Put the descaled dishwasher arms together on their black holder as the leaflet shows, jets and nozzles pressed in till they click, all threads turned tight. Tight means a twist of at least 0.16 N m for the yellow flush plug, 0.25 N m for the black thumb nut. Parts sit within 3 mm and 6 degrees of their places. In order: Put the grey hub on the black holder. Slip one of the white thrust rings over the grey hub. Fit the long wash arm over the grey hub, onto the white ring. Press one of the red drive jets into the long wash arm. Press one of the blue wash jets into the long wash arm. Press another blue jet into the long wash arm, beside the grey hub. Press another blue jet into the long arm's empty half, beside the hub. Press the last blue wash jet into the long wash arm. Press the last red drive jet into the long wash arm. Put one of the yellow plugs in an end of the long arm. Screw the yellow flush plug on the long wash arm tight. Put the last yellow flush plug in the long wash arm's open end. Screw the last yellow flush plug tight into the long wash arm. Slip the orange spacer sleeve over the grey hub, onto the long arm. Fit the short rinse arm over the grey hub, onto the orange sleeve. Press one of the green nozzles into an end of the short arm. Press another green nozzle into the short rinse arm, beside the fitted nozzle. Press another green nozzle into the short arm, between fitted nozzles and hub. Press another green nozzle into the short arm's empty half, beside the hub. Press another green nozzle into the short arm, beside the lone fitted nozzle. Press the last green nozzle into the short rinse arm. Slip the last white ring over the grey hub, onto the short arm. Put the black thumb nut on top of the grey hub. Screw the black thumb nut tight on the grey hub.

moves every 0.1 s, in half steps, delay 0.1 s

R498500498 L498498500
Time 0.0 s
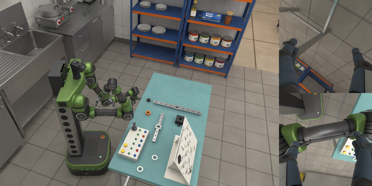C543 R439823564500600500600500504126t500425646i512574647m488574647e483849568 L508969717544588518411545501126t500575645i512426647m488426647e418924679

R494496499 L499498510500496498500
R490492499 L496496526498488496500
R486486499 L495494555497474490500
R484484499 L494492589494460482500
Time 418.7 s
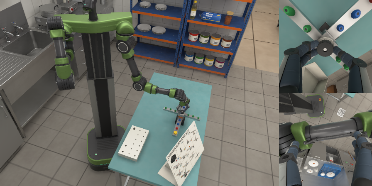C543 R382695560500600500517501402126t500425646i512574647m488574647e393718510 L606861588499600501596500529032t500526645i512476647m488476647e508802611

Lt500503500i500497500m500497500
L498498500498478500500t500504499i500496500m500496500
L496500500498432500500
L498500502498390500500
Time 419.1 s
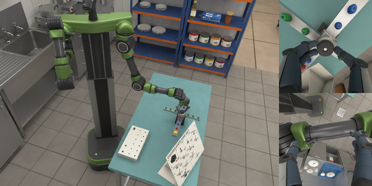C543 R382695560500600500517501402126t500425646i512574647m488574647e393718510 L606861588500600500597500525040t500529645i512473647m488472647e506803612

L498498502500364500500
L500496504502354498500i500499500
L498496502504350500500
L498496504504350500500
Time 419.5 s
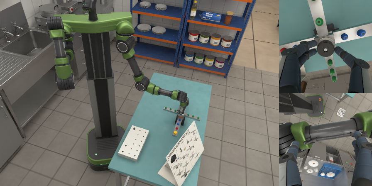C543 R382695560500600500517500402126t500425646i512574647m488574647e393718510 L605861588500600499556501583042t500530645i512471647m488471647e514799607

L496494502502350500500
L496494504502374502500t500496501i500505500m500505500
L494494505502418502500
Lt500496500i500505500m500505500
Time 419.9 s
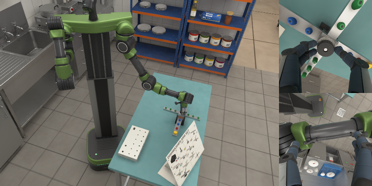C543 R382695560500600500517500402126t500425646i512574647m488574647e393718510 L605861588501600500483500598038t500529646i512473647m488473647e527792602

L496496502500486502500t500496499i500503499m500503499
L496498502500518502500t500489497i500509498m500509498
L498498502500562500500t500482494i500514496m500515496
L498498502500602500500t500482494i500514496m500515496
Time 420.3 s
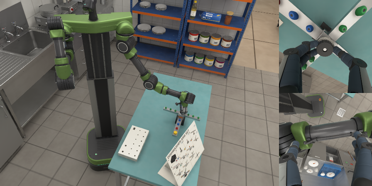C543 R382695560500600500517500402126t500425646i512574647m488574647e393718510 L605861588500600500477499597032t500525645i512476646m488476647e530789602

L498496502500626500500t500484494
L498496502500634500500t500486496i500511497m500511497
L498496500500638498500t500488496i500509497m500510497
L498496500500638498500t500490497i500509498m500509498
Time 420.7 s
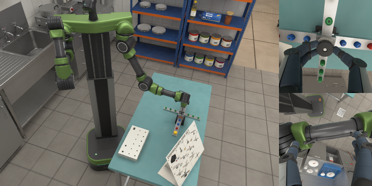C543 R382695560500600500517500402126t500425646i512574647m488574647e393718510 L606861588499600500542501591031t500524645i512477646m488477647e520796604

L498496500500638498500i500508498
L498496500500638496500
L498498500500638496500i500507498m500508498
L498496500500616496500t500495499i500504499m500504499
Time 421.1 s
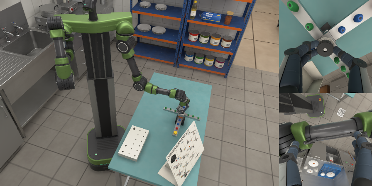C543 R382695560500600500517501402126t500425646i512574647m488574647e393718510 L606861588498600500589501545031t500525645i512477646m488477647e509801610

L498496502498574496500t500499500i500501500m500499500
Lt500501500i500498500m500498500
Lt500502500i500497500m500497500
L498498500t500504500i500496500m500496500
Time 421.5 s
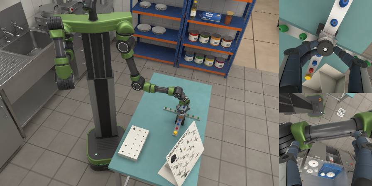C543 R382695560500600500517500402126t500425646i512574647m488574647e393718510 L606861588500600500600500496035t500527645i512475647m488475647e505803613

hold
Lt500501500i500497500m500497500
Lt500501500
L498498502500492500500
L496498502500456500500
